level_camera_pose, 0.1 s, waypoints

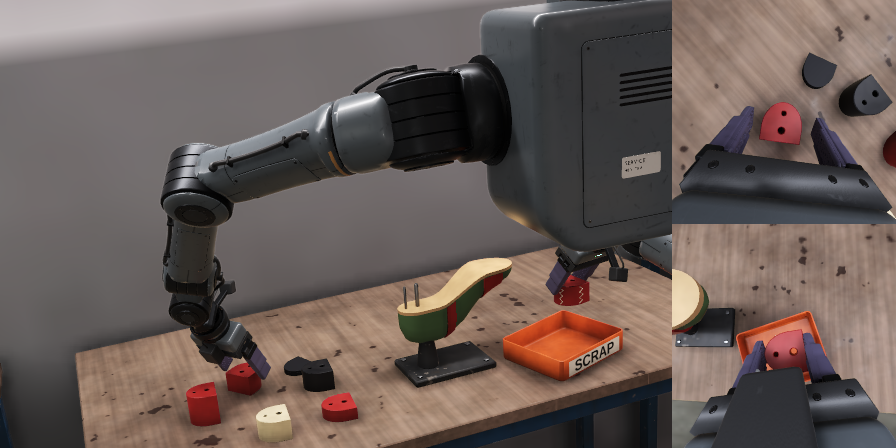R 375 621 1504, -27 82 50, 88 1 48, 53. L -245 716 1464, 28 85 45, 85 0 -53, 81. Base. Camera 1524, -3 30 95, 100 10 0
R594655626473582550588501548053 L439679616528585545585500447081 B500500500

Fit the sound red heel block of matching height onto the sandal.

R594655626473582550588501547044 L439682617 B500501500
